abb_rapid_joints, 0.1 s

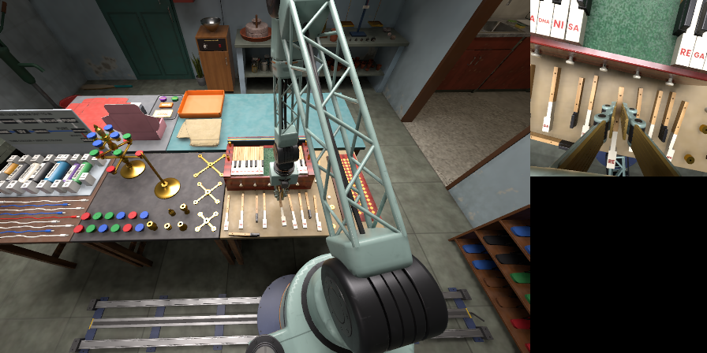R joints 4 59 136 0 -15 7, 534 -37 98, 1 0 -100, -19 -98 0, 11. Torso joints 341. Base. Camera 50 189 1000, 56 -17 -81, -28 -96 0
MoveAbsJ [4.3,59.3,135.6,-0.4,-15.2,7.0], vmax, fine, tool0;
g_MoveTo 10.7;
Set_torso [340.5];
Set_base [0.0,0.0,0.0];

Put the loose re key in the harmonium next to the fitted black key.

MoveAbsJ [4.2,53.4,135.4,-1.2,-8.7,8.5], vmax, fine, tool0;
g_MoveTo 0.0;
Set_base [0.0,-0.1,0.0];
